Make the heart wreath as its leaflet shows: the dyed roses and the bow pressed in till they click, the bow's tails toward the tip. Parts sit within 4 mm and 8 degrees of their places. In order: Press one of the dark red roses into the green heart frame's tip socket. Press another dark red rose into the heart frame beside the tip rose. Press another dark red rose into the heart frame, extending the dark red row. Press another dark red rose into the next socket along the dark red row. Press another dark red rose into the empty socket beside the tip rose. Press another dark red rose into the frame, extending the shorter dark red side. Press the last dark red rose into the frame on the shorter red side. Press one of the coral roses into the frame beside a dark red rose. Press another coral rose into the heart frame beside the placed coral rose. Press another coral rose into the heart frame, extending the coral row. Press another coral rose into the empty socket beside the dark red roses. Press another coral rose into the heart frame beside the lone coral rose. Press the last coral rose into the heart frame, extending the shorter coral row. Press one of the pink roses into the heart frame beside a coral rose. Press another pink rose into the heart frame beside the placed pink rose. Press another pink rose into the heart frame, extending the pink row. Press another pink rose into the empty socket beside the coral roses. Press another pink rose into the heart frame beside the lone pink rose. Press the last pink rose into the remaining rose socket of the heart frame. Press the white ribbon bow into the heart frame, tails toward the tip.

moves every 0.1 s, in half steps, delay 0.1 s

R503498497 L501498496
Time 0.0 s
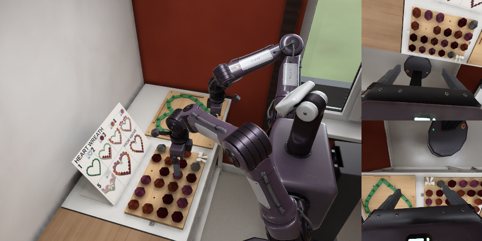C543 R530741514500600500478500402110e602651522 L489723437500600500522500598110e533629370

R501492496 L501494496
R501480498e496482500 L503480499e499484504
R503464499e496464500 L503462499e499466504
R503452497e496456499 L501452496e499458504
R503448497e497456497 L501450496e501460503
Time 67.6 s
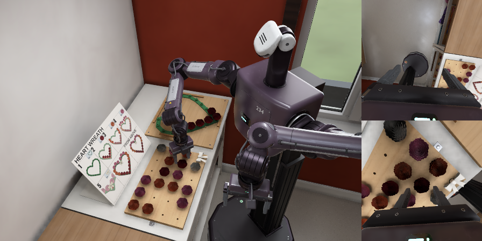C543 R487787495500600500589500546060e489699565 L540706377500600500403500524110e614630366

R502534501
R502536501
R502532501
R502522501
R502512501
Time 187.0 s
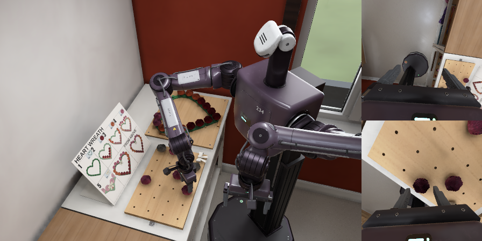C543 R493787455500600500454500589060e470688518 L540706377500600500403500524110e614630366

R501512503
R501526503
R502534501
R502536501
R501532503
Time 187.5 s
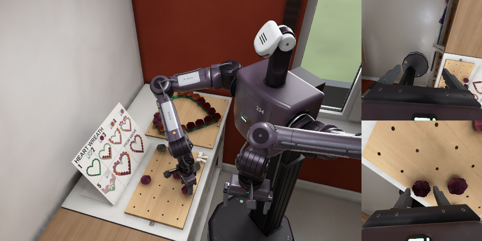C543 R493794455500600501454499589060e470692517 L540706377500600500403500524110e614630366

R501522503
R501512503
R502504501
hold
hold
R501500503497500501475
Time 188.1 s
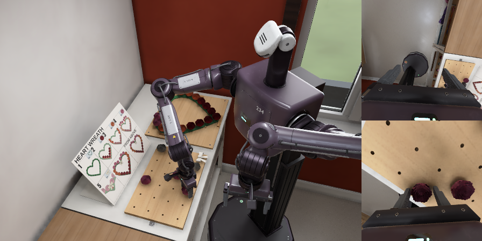C543 R493798455500600501454500589060e471694516 L540706377500600500403500524110e614630366

hold
R501498503500500500500
hold
hold
hold
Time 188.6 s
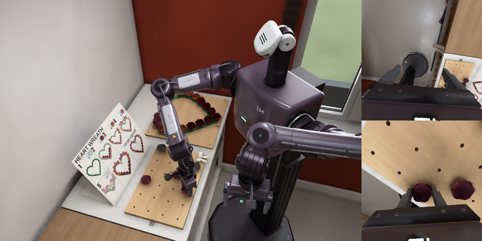C543 R493798455500600500454500589049e471694517 L540706377500600500403500524110e614630366

R501492503
R501476503
R500452504e493468506
R498426510
R495426536
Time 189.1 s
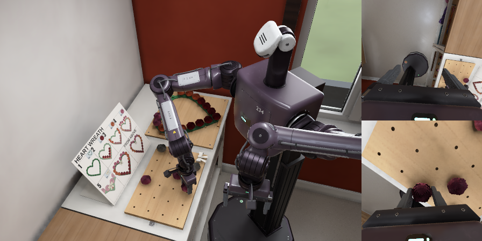C543 R492788456500600499454500589049e469687519 L540706377500600500403500524110e614630366

R485448573
R479472599
R478490607
R475498608
R476500607
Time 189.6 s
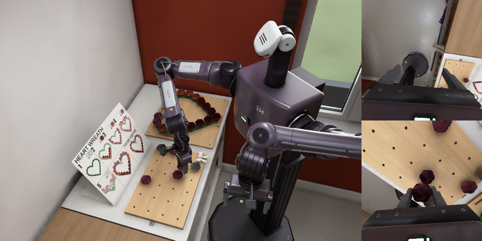C543 R487780481500600499454500589049e475682548 L540706377500600500403500524110e614630366

R479500605
R477500605
R476500607
R476500607
R476498607
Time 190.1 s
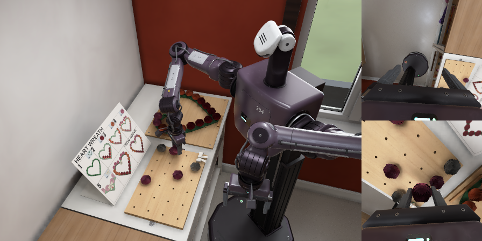C543 R480780511500600499454501589049e495681576 L540706377500600500403500524110e614630366

R479498605
R479500605
R477500605e578504537
R477498605
R478498603
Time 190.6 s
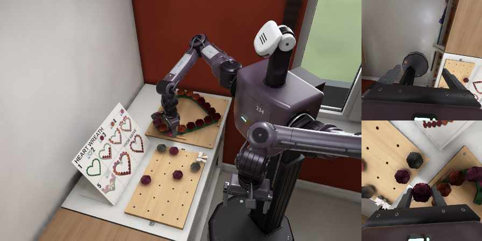C543 R473780540500600499454501589049e519681590 L540706378500600500403500524110e614630366

R479500605
R477500605e539500511
R477498605e528502506
R478498603e520500503
R477500605e510498502
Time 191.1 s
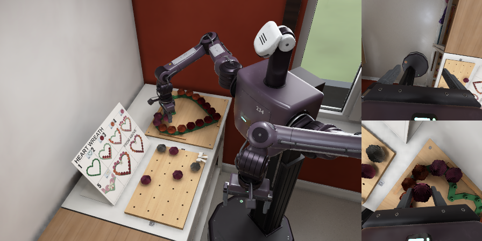C543 R466780570500600499454501589049e529680593 L540706378500600500403500524110e614630366

R478500603e498498499
R481498593e494498498
R486498576
R490500554
R495498530
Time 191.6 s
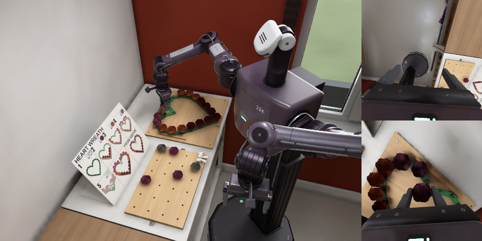C543 R461781593500600499454501589049e527679593 L540706378500600500403500524110e614630366

R499498515
hold
R502498501
hold
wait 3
R503496497
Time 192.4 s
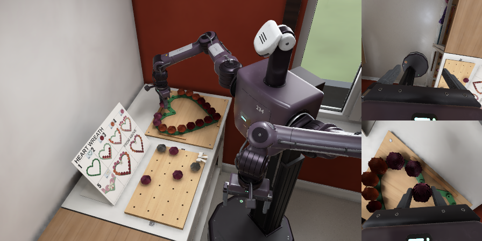C543 R460781595500600500454500589049e527679592 L540706378500600500403500524110e614630366

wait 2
R504498500
hold
R503498499
R503506499
R503520499
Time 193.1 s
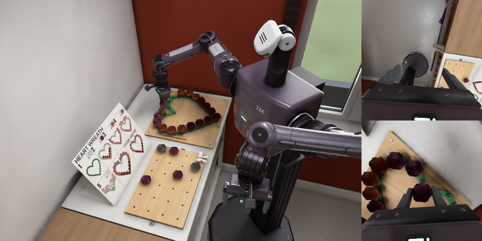C543 R461781595500600500454500589049e527679592 L540706378500600500403500524110e614630366

R502534501
R502544501
R502542501
R503530499
R503520499
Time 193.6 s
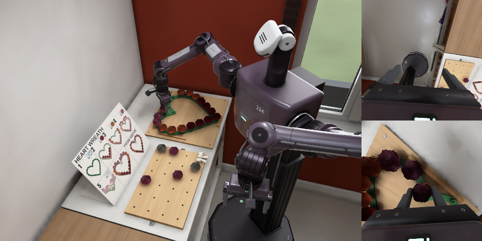C543 R461791595500600500454500589049e521680591 L539706378500600500403500524110e614630366

R503518499e489508496
R503518499
R502518501
R502520501
hold
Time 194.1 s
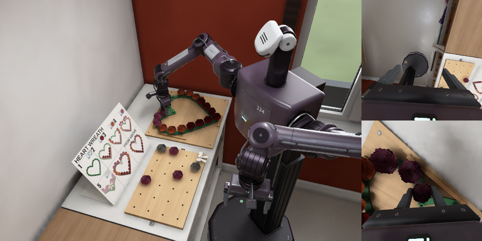C543 R461795595500600500454499589049e519680590 L540706377500600500403500524110e614630366

hold
hold
hold
R502508501498498499510
R502500501498498499511
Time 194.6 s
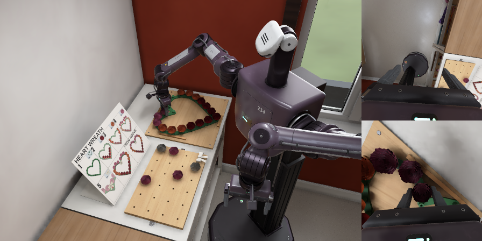C543 R461795595499600501454499589049e520680590 L540706377500600501403500524110e614630366

R503498499
R503498499498500499500
hold
R503492499
R503482499
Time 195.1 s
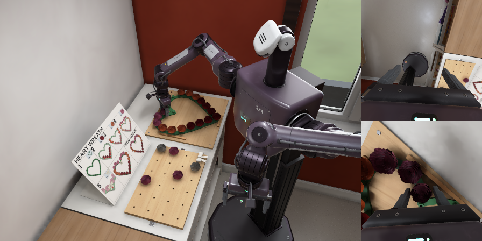C543 R460795595500600500454500589060e520680591 L539706378500600500403500524110e614630366

R503468497
R506446490
R507432475
R515448446
R520474414
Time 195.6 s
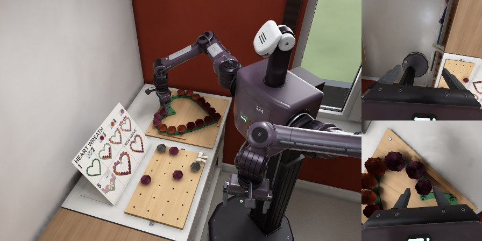C543 R461783591499600500454500589060e528678593 L540706378500600500403500524110e614630366

R522490397e502506501
R521498395e490508498
R521500396e482506495
R524500398e476502495
R524502398e465502491
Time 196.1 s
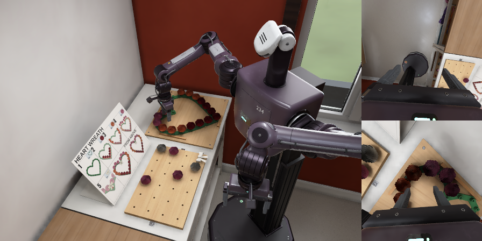C543 R467781563500600500454500589060e526679592 L539706377500600500403500524110e614630366

R522504397e453506484
R522506397e443504480
R522510399e435502473
R524514400
R522514404
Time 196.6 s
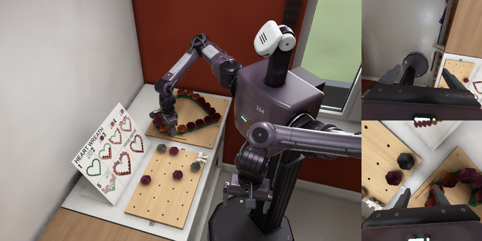C543 R472783535500600500454500589060e510680586 L540706377500600500403500524110e614630366

R519514422
R513512443
R509508465
R507504481
R505500491
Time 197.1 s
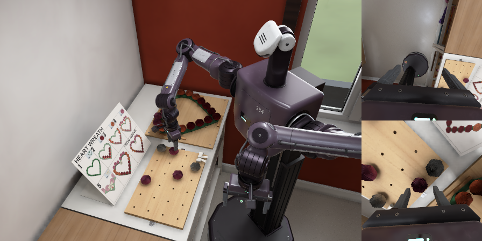C543 R476787518500600500454500589060e498681578 L540706377500600500403500524110e614630366

R501500496
hold
hold
hold
hold
hold
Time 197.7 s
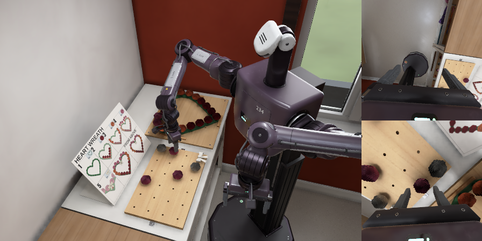C543 R476787517500600500454500589060e497681578 L540706377500600500403500524110e614630366

hold
R501498503
hold
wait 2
R503512499
R504526500
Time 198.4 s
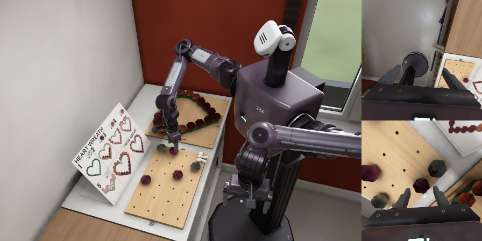C543 R476788517500600500454500589060e497681578 L540706377500600500403500524110e614630366

R504536501
R502538501
R502530501
R502520501
R503512499
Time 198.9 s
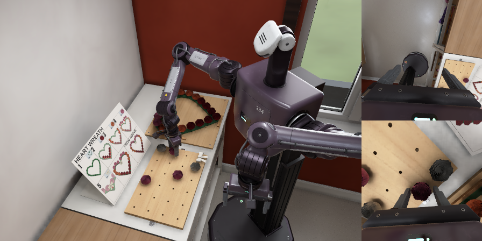C543 R476797517500600500454500589060e494683575 L540706377500600500403500524110e614630366

hold
R502500501
R502498501500502500475
hold
hold
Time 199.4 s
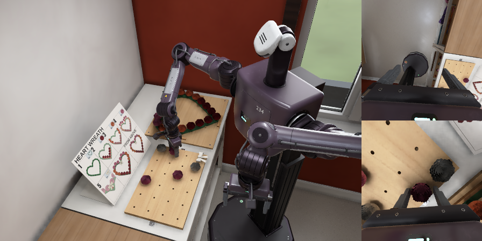C543 R476798517500600500454500589055e493683575 L540706377500600500403500524110e614630366

hold
hold
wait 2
R502484501
R502464501
R502438507
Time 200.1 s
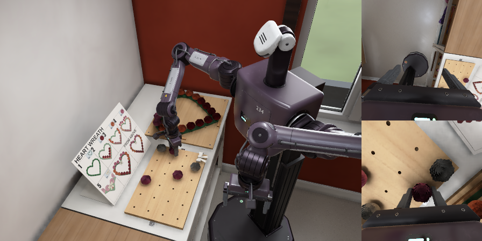C543 R476795517500600500454500589049e495682576 L540706377500600500403500524110e614630366

R503420520
R503434555
R500460590
R499482607e595502547
R498494611e591506537
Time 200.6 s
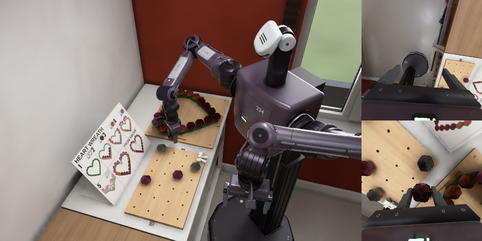C543 R475780532500600500454500589049e516680589 L540706377500600500403500524110e614630366

R498500611e580502526
R497500608e566498517
R499500607
R499498609
R499498609
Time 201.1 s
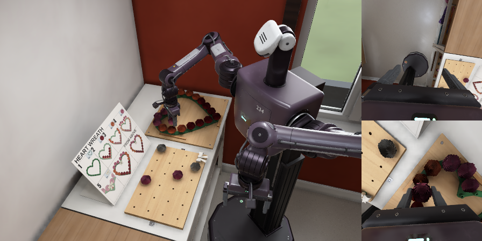C543 R475780563500600500454500589049e535679594 L540706378500600500403500524110e614630366

R497498608e527498502
R499498609e521500502
R497498608e508496501
R499500609e498496499
R499500609
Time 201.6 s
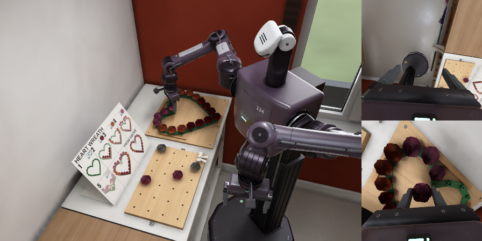C543 R473780593500600500454501589049e539678594 L540706378500600500403500524110e614630366

R499498607
R498498606
R498500606e460504498
R498500604e451506494
R500498590e448506491
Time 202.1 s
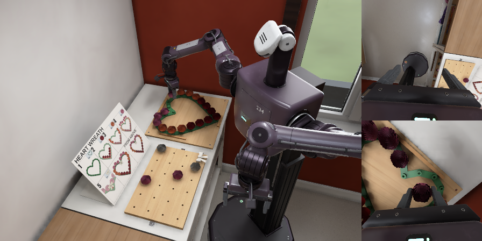C543 R472781623500600499454501589049e530677593 L540706378500600500403500524110e614630366

R501498571e451508488
R500498545e463508490
R501496524
R503496510
R503498503
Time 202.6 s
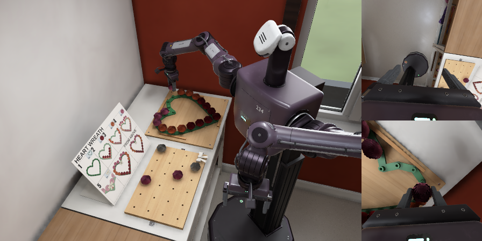C543 R472781638500600500454500589049e522679591 L540706378500600500403500524110e614630366

hold
R503498499500498500500
hold
hold
hold
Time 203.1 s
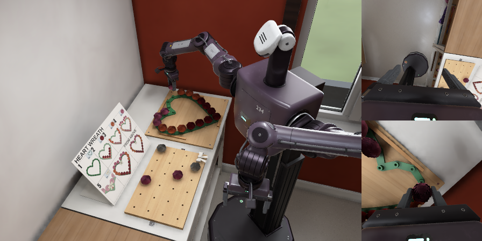C543 R472781638500600500453500589049e521679591 L540706378500600500403500524110e614630366

hold
hold
R505498498
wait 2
R503496499
hold
R503506499
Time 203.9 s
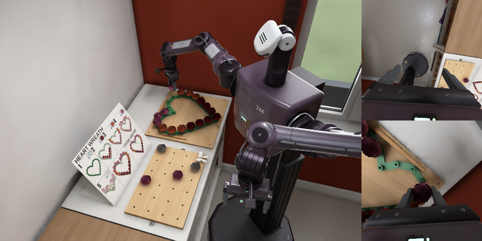C543 R472781638500600500454500589049e522679591 L540706378500600500403500524110e614630366

R503520499
R502534501
R502544501
R501540498
R503528499
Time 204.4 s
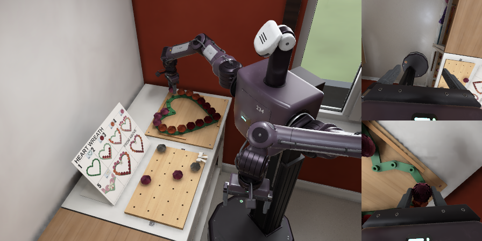C543 R472789638501600500454500589049e517681589 L540706378500600500403500524110e614630366

R504522501
R503520499
R502518501
R502518501
R502516501
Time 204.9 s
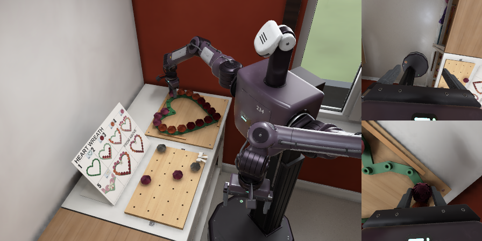C543 R472795638500600499454501589049e512681587 L540706377500600500403500524110e614630366

hold
hold
hold
R503516499
hold
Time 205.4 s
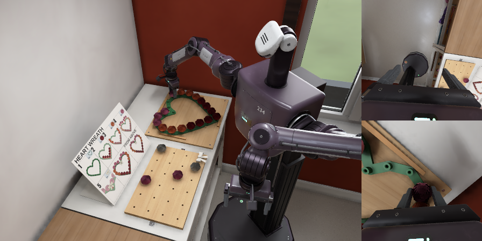C543 R472795638500600500454500589049e512681587 L540706377500600501403500524110e614630366

hold
R503508499500500500510
R503500499500500500511
R503498499
R503496499
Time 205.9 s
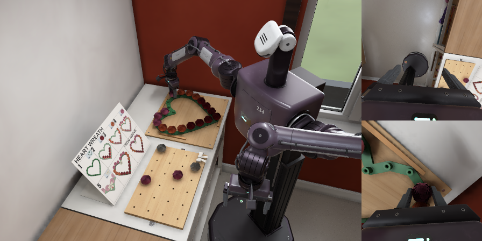C543 R472795638501600499454501589060e513681588 L539706378500600500403500524110e614630366

hold
R503492497
R503482499e503488499
R503468499e511482504
R505446491e530472512
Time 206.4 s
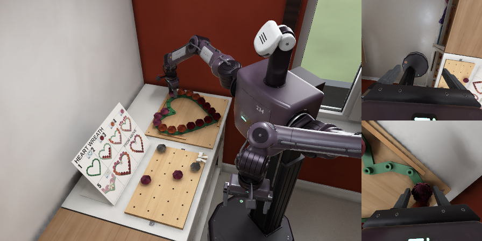C543 R472793638500600500454500589060e515678588 L540706377500600500403500524110e614630366

R503432475
R507446443
R509472409
R508490396
R508498396
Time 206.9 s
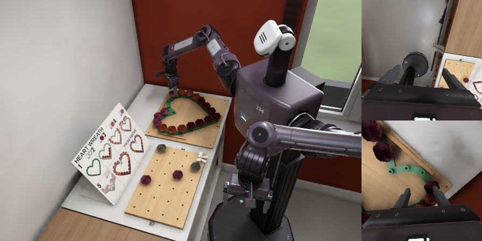C543 R473781623500600500454500589060e529669592 L540706377500600500403500524110e614630366

R508500396e530498505
R508500396
R509498394
R511498395
R510500397e504504501
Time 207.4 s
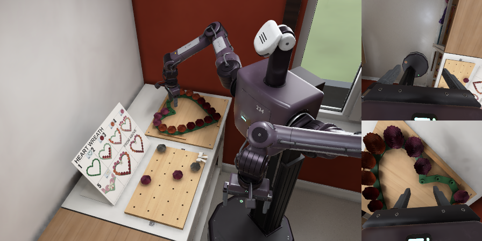C543 R475781594500600500454500589060e535667593 L540706378500600500403500524110e614630366

R508500396e493512502
R508500396e483512500
R508500396e475514497
R509502394500500500500
R510500397
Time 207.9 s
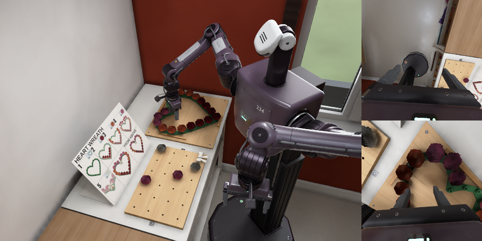C543 R476781565500600500454500589060e530671593 L540706378500600500403500524110e614630366

R508500396
R510502397
R510504397
R508504396
R507504398
